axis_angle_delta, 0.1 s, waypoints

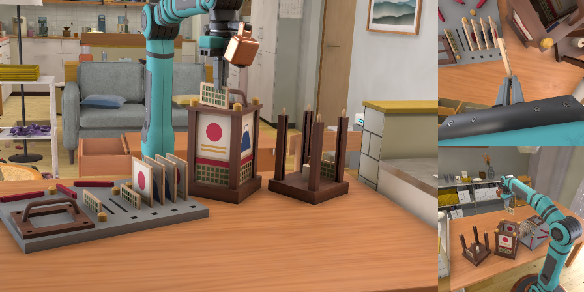R 619 -51 342, 0 -1 -100, -20 98 -1, 5. Camera 1846 -696 519, -86 45 -24, 46 89 3

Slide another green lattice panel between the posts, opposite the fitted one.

position: 0.2 11.4 2.1; rotation: 0.94 0.04 0.33 0.5; gripper: 0.5
